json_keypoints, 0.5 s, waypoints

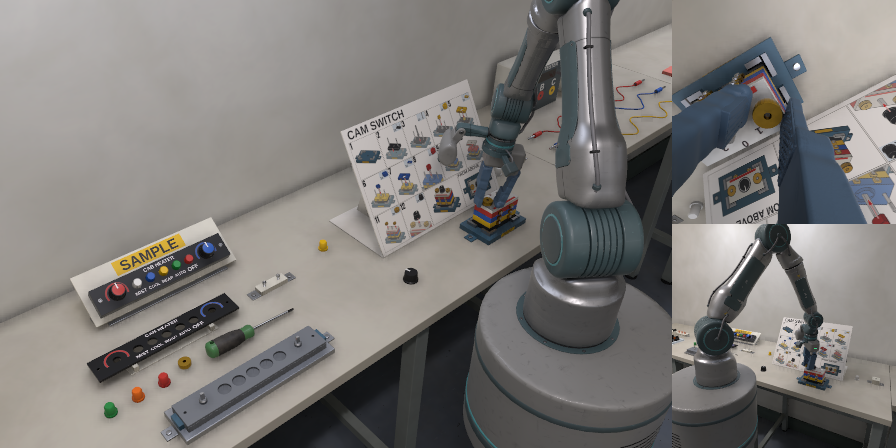R 441 -172 90, 7 11 -99, 57 81 13, 29. Base. Camera -475 775 956, 69 -42 -59, -52 -86 0
{"arm": {"points": [432.4, -184.5, 209.4, 426.9, -191.7, 87.3, 455.1, -151.8, 93.5]}, "base": [0.0, 0.0, 0.000]}

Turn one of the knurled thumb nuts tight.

{"arm": {"points": [429.7, -183.5, 209.9, 428.2, -184.5, 88.6, 460.0, -169.9, 93.2]}, "base": [-0.1, 0.1, 0.000]}
